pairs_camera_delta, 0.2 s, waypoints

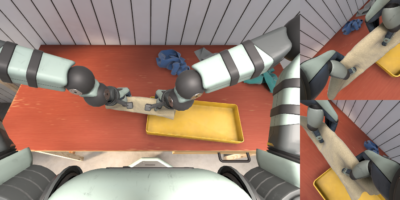R 27 29 589, -21 62 75, -10 -78 62, 0, tips 16 30 104, 17 44 106, 4 38 104, -10 42 100. L -86 20 594, 20 63 75, -17 78 -61, 0, tips 14 -35 102, 15 -47 105, 4 -43 104, -10 -45 100. Base. Head 0 62. Camera 1514, 0 -47 -88

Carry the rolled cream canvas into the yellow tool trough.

R: position x=+2 y=+0 z=-1 rotation rx=+0.2 ry=-0.4 rz=-0.2 thumb thumb_x=+1 thumb_y=+29 thumb_z=-15 index index_x=-1 index_y=-20 index_z=-10 middle middle_x=+0 middle_y=-6 middle_z=-3 ring ring_x=+0 ring_y=+0 ring_z=+0 | L: position x=+2 y=-1 z=+0 rotation rx=+0.0 ry=-0.1 rz=+0.0 thumb thumb_x=+2 thumb_y=-22 thumb_z=-11 index index_x=+1 index_y=+16 index_z=-7 middle middle_x=+0 middle_y=+6 middle_z=-3 ring ring_x=+0 ring_y=+0 ring_z=+0 | base forward=-8 left=-58 turn_left=+0.0 | head pan=+0.1 tilt=-0.1
